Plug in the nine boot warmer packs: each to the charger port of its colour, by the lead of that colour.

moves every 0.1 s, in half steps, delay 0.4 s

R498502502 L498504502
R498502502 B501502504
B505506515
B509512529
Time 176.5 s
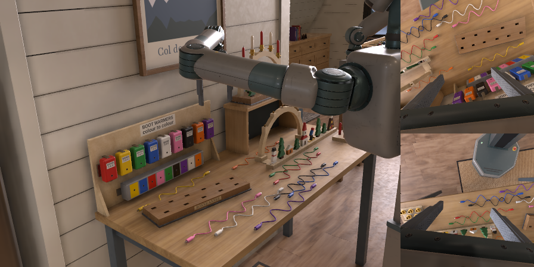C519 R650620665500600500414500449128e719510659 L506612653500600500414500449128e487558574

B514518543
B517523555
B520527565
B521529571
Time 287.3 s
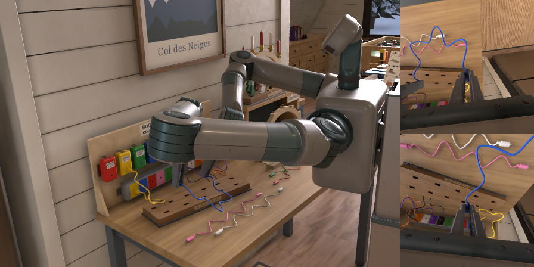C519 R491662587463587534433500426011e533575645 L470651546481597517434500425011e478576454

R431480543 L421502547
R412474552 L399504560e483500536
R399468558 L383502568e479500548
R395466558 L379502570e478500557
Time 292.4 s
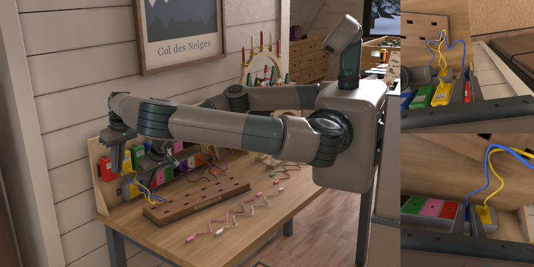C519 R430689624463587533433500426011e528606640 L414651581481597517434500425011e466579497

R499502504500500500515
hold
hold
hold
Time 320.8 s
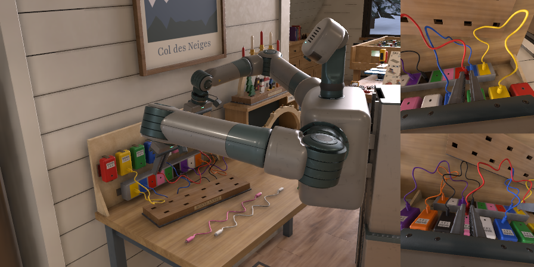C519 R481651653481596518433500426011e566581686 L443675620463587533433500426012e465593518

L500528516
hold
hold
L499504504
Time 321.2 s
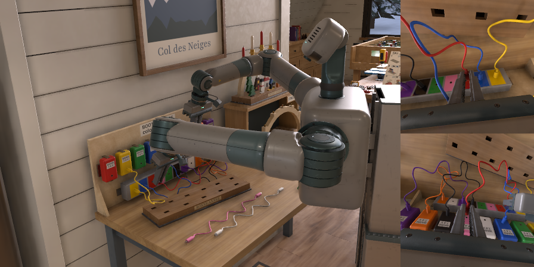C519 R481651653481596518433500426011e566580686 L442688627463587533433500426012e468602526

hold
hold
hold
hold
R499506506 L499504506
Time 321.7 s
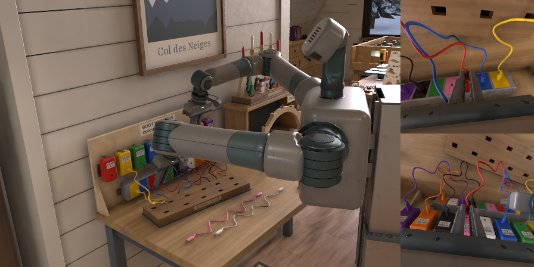C519 R481651653481596518433500426011e566580686 L443689628463586534433500426012e469604527

hold
hold
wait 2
L493504509
L490504517
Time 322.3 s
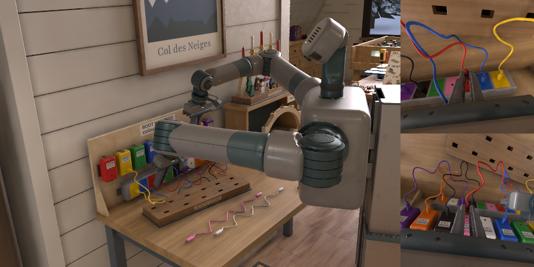C519 R481651654481596518433500426011e566581686 L443689628463586534433500426012e469604527

L487506520
L485506520
L481504520
L477504521
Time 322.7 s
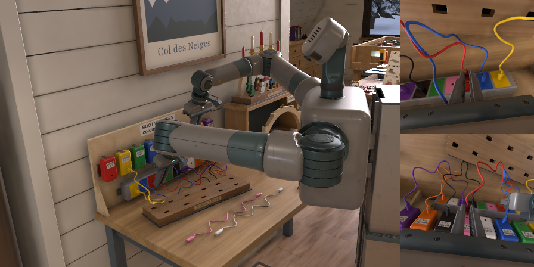C519 R481651654481596518433500426011e566581686 L442689629463587534433500426012e470604528

L474502525
L472506528
L474506525
L479504519
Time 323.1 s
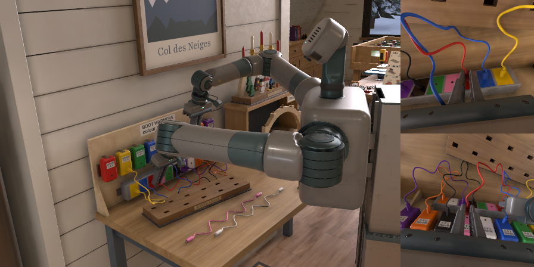C519 R481651654480596518433500426011e566581686 L440689631463587533433500426012e472606531

L488506510
L495506503
L498506502
hold
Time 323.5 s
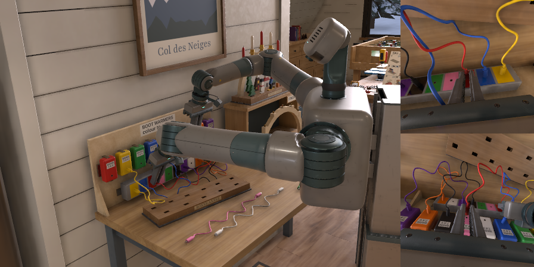C519 R481651653480596518433500426011e566581686 L439689632464588532433500426012e474607533

hold
hold
hold
hold
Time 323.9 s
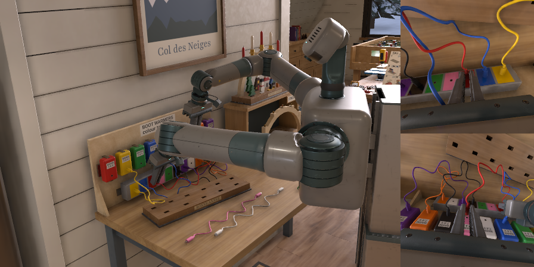C519 R480651654481596518433500426011e566581686 L439689632463587533433500426012e472606532

L497504504500500500515
hold
hold
hold
R490496501 L504492499
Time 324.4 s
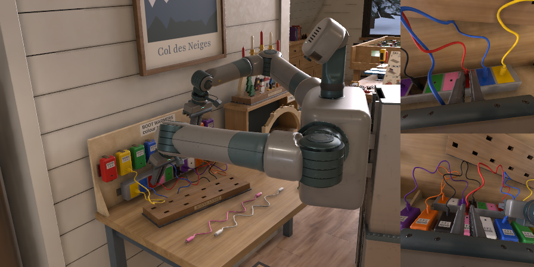C519 R481651654481596518433500426011e566581686 L439689632463587533433500426017e472606531

R473486494 L511474491
R449472487498498500500 L519448478
R426460477500494500500 L524424461500502500500
R407452469500492500500 L516410442
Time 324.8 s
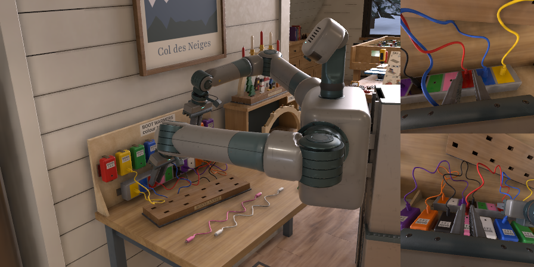C519 R481651654481596518433500426011e566581686 L439689632463587534433500426027e472606531

R396450461500488500500 L503406424e460406410
R395456455500488500500e407462442 L483416409e460412395
R398464451500486500500e413466441 L464428398
R404472448500486502500e416472440 L449440392
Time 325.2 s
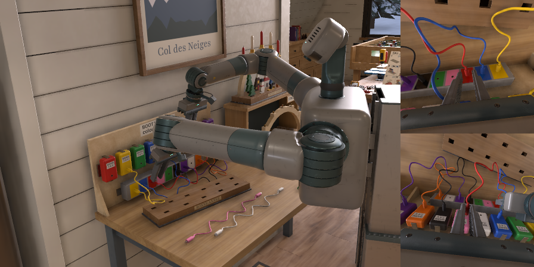C519 R472646651480597517434500425011e556577681 L442679628463586534433500426027e468595524

R413480445500486502500e422478440 L439452390
R419486442500488502500 L431462389
R424490437500488502500 L427470389
R427496429500488502500 L425476388
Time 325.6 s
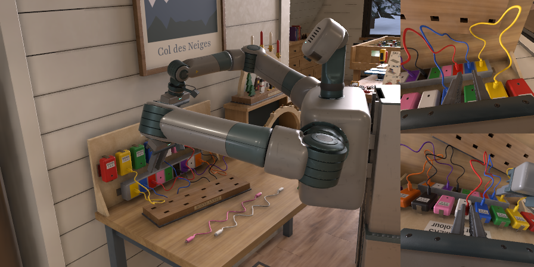C519 R454637643480597515440500420011e541572672 L439664612463586534432500426027e461583507

R432500424500490500500 L421482388
R435508418500492500500 L421488388
R440516413500494500500 L419494388
R443530405 L421498390e502498389
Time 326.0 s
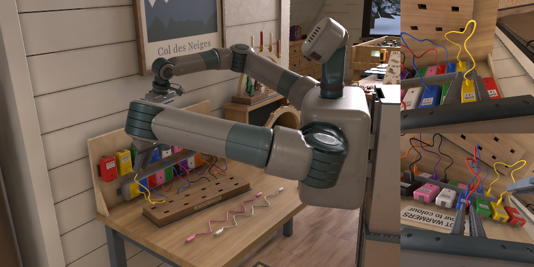C519 R441634632478597514446500416011e529571662 L428657592463586534432500426027e457579487

R446544399e431508414 L422500392
R450564398500502502500 L427502401
R455580401500508502500 L436504410
R460592414500514502500 L446506426
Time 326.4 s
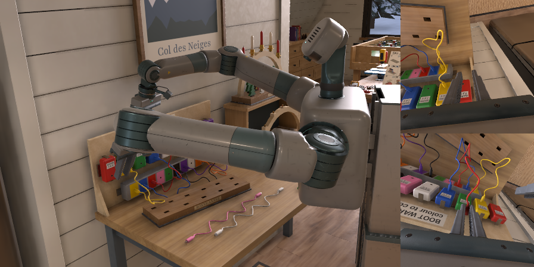C519 R430635617478597513450500413011e517572650 L415654572463586534432500426027e456579468

R464598428498520502500 L456506441
R465594451498522500500 L468506457
R463582477498524500500 L478506473498498500500
R466564497500522500500 L488506486
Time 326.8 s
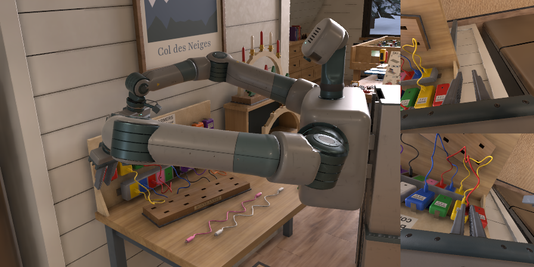C519 R422646599478597514448500415011e506577636 L403654555463586534432500426027e457580456

R470544512500516502500 L493504493
R480528515
R488514512
R495508507
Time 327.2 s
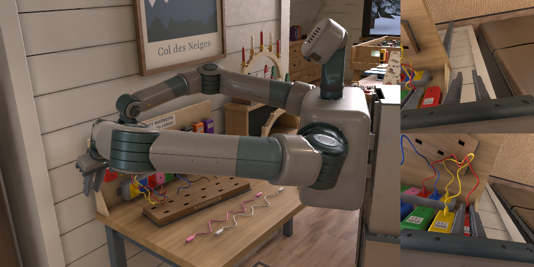C519 R416661591481597516437500422011e499586626 L398655547463587534433500426027e457582451

hold
hold
R489504507 L497504504
R480502511
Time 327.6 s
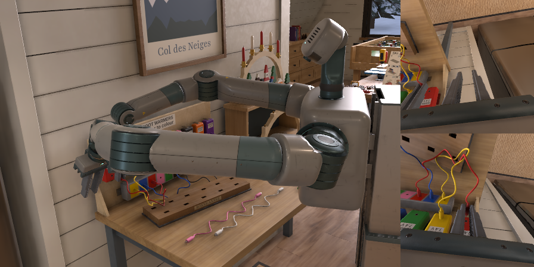C519 R412665592481597517433500425011e498588625 L397655546463587533433500426027e457582451

R478502515
R479502517
R479502519502500500500
R479504521
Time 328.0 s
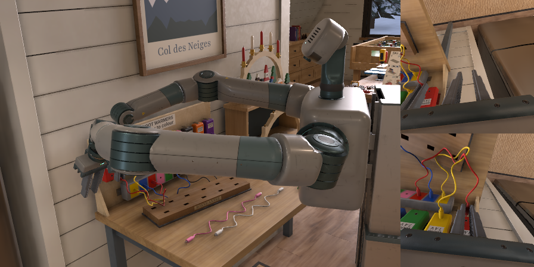C519 R411665593481597517433500425011e498589624 L397655546463587533433500426027e457582451

R475504523
R472506526
R474506527
R481506520
